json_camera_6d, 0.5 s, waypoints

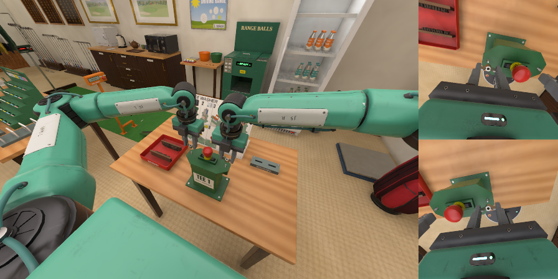R 67 69 526, 0 74 68, 90 29 -32, 33. L -78 19 577, 0 74 67, 90 29 -32, 33. Base. Head 26 42. Camera 639, 0 -74 -67
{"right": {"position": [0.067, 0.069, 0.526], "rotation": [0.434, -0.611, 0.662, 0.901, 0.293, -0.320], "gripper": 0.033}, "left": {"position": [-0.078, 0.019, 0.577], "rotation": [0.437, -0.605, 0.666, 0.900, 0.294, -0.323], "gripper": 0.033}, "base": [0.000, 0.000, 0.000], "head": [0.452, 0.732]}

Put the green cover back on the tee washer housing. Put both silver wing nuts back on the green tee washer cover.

{"right": {"position": [0.067, 0.074, 0.532], "rotation": [0.434, -0.611, 0.662, 0.901, 0.292, -0.321], "gripper": 0.000}, "left": {"position": [-0.078, 0.026, 0.583], "rotation": [0.436, -0.602, 0.670, 0.900, 0.291, -0.324], "gripper": 0.023}, "base": [0.000, 0.000, 0.000], "head": [0.451, 0.732]}
